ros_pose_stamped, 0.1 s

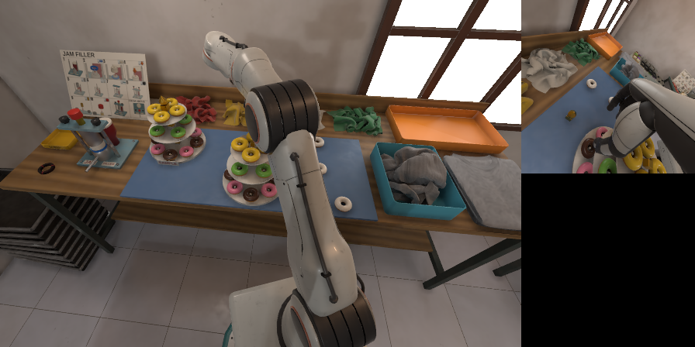R 695 -41 189, -3 1 -100, -25 -97 0, 50, tips 21 17 177, 21 115 178, 9 62 105, -14 57 94, -30 55 85. Base. Camera 18 139 725, 63 -15 -76, -23 -97 0
pose: {position: {x: 0.6955, y: -0.0409, z: 0.1894}, orientation: {x: -0.992, y: 0.126, z: 0.014, w: 0.001}}
gripper: {position: 0.0497}
thumb: {thumb_x: 0.0213, thumb_y: 0.0174, thumb_z: 0.1765}
index: {index_x: 0.0214, index_y: 0.1150, index_z: 0.1784}
middle: {middle_x: 0.0088, middle_y: 0.0618, middle_z: 0.1052}
ring: {ring_x: -0.0139, ring_y: 0.0574, ring_z: 0.0939}
little: {little_x: -0.0301, little_y: 0.0551, little_z: 0.0848}
base: {forward: 0.0000, left: 0.0000, turn_left: 0.000}

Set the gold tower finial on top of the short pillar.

pose: {position: {x: 0.7279, y: -0.0656, z: 0.1584}, orientation: {x: -0.996, y: 0.089, z: 0.005, w: 0.002}}
gripper: {position: 0.0500}
thumb: {thumb_x: 0.0214, thumb_y: 0.0171, thumb_z: 0.1765}
index: {index_x: 0.0214, index_y: 0.1152, index_z: 0.1784}
middle: {middle_x: 0.0092, middle_y: 0.0618, middle_z: 0.1054}
ring: {ring_x: -0.0139, ring_y: 0.0576, ring_z: 0.0933}
little: {little_x: -0.0298, little_y: 0.0550, little_z: 0.0848}
base: {forward: 0.0000, left: 0.0002, turn_left: 0.000}
